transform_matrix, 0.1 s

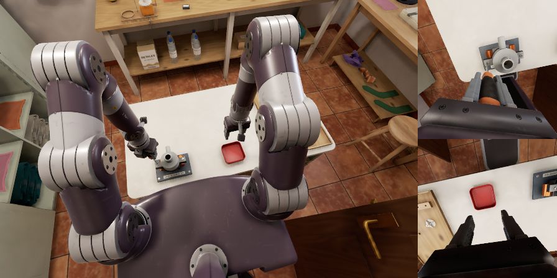R 365 -216 225, -1 0 -100, 0 100 0, 60. L 354 153 224, 1 0 -100, -40 -92 -1, 30. Base. Head -13 63. Camera 4 -16 959, 44 -11 -89, -23 -97 0
right matrix: -1.000 -0.003 -0.008 0.365 -0.003 1.000 0.003 -0.216 0.008 0.003 -1.000 0.225; gripper: 0.060
left matrix: 0.919 -0.395 0.015 0.354 -0.395 -0.919 0.005 0.153 0.012 -0.010 -1.000 0.224; gripper: 0.030
base: 0.000 0.000 0.000
head: -0.235 1.098

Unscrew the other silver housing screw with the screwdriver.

right matrix: -1.000 -0.003 -0.007 0.365 -0.003 1.000 0.004 -0.217 0.007 0.004 -1.000 0.225
left matrix: 0.770 -0.638 0.013 0.355 -0.638 -0.770 0.005 0.152 0.007 -0.012 -1.000 0.230; gripper: 0.000
